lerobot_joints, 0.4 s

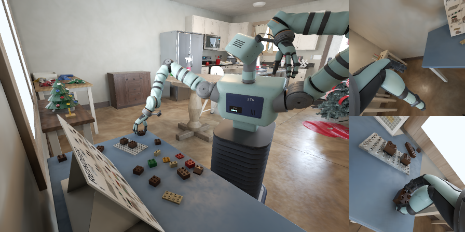R joints 41 123 -61 124 49 -32 101, 439 -500 753, 0 0 -100, 92 -40 0, 29, tips 13 16 105, 20 58 106, 5 58 106. L joints 170 72 -82 123 -122 155 -129, 330 151 1136, 0 0 -100, -82 -57 0, 81, tips 13 10 103, 18 -89 104, 3 -90 105. Torso joints 103. Base. Camera 1060 188 1194, -77 -54 -34, -58 82 0
{"right_j1.pos": 40.8, "right_j2.pos": 122.6, "right_j3.pos": -60.7, "right_j4.pos": 123.9, "right_j5.pos": 49.1, "right_j6.pos": -32.5, "right_j7.pos": 100.7, "right_grip.pos": 36, "right_thumb_x.pos": 12.6, "right_thumb_y.pos": 15.9, "right_thumb_z.pos": 104.5, "right_index_x.pos": 20.5, "right_index_y.pos": 57.8, "right_index_z.pos": 105.8, "right_middle_x.pos": 5.0, "right_middle_y.pos": 58.0, "right_middle_z.pos": 105.6, "left_j1.pos": 170.0, "left_j2.pos": 71.9, "left_j3.pos": -81.9, "left_j4.pos": 123.3, "left_j5.pos": -122.2, "left_j6.pos": 154.5, "left_j7.pos": -128.9, "left_grip.pos": 100, "left_thumb_x.pos": 12.7, "left_thumb_y.pos": 10.3, "left_thumb_z.pos": 103.3, "left_index_x.pos": 17.8, "left_index_y.pos": -89.0, "left_index_z.pos": 104.3, "left_middle_x.pos": 3.4, "left_middle_y.pos": -89.5, "left_middle_z.pos": 105.2, "t1.pos": 103.0, "forward.pos": 0.0, "left.pos": 0.0, "turn_left.pos": 0.0}

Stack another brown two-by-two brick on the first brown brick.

{"right_j1.pos": 40.8, "right_j2.pos": 122.6, "right_j3.pos": -60.7, "right_j4.pos": 123.9, "right_j5.pos": 49.1, "right_j6.pos": -32.5, "right_j7.pos": 100.7, "right_grip.pos": 13, "right_thumb_x.pos": 15.7, "right_thumb_y.pos": 44.4, "right_thumb_z.pos": 95.4, "right_index_x.pos": 18.3, "right_index_y.pos": 44.4, "right_index_z.pos": 101.5, "right_middle_x.pos": 5.0, "right_middle_y.pos": 46.7, "right_middle_z.pos": 100.3, "left_j1.pos": 170.0, "left_j2.pos": 71.9, "left_j3.pos": -81.9, "left_j4.pos": 123.3, "left_j5.pos": -122.2, "left_j6.pos": 154.5, "left_j7.pos": -128.9, "left_grip.pos": 100, "left_thumb_x.pos": 12.7, "left_thumb_y.pos": 10.3, "left_thumb_z.pos": 103.3, "left_index_x.pos": 17.8, "left_index_y.pos": -89.0, "left_index_z.pos": 104.3, "left_middle_x.pos": 3.4, "left_middle_y.pos": -89.5, "left_middle_z.pos": 105.2, "t1.pos": 103.0, "forward.pos": 0.0, "left.pos": 0.0, "turn_left.pos": 0.0}
